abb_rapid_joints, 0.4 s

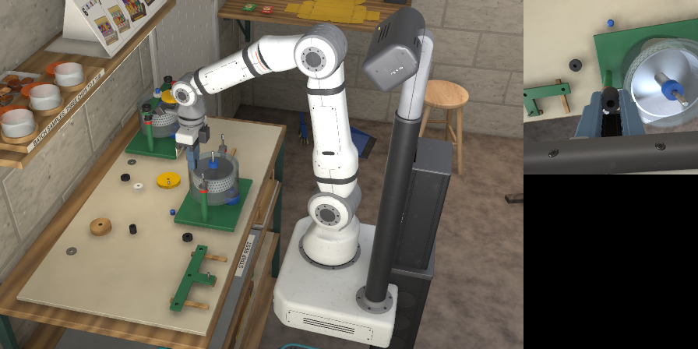R joints 8 4 119 0 56 -7, 457 -56 225, 1 0 -100, -2 -100 0, 18. Torso joints 530. Base. Camera -56 1167 1166, 20 -77 -60, -96 -26 1
MoveAbsJ [8.0,4.2,118.6,-0.2,56.4,-6.8], vmax, fine, tool0;
g_MoveTo 17.8;
Set_torso [530.5];
Set_base [0.0,0.0,0.0];

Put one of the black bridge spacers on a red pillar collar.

MoveAbsJ [7.3,-0.8,120.8,-0.2,59.7,-9.5], vmax, fine, tool0;
g_MoveTo 12.0;
Set_base [-0.1,0.0,0.0];
